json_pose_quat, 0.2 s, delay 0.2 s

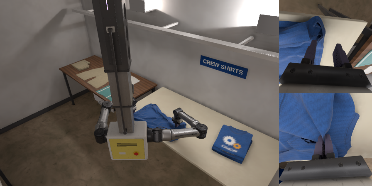R 408 -435 76, 2 3 -100, -67 -74 -4, 3. L 657 52 66, 18 16 -97, 70 67 24, 44. Base. Camera -1154 -232 1529, 83 8 -55, 5 -100 -7
{"right": {"position": [0.408, -0.435, 0.076], "rotation": [0.017, -0.934, 0.358, -0.006], "gripper": 0.003}, "left": {"position": [0.657, 0.052, 0.066], "rotation": [0.049, 0.389, 0.913, 0.110], "gripper": 0.044}, "base": [0.000, 0.000, 0.000]}

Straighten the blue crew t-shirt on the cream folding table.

{"right": {"position": [0.391, -0.422, 0.089], "rotation": [0.016, -0.933, 0.359, -0.005], "gripper": 0.000}}
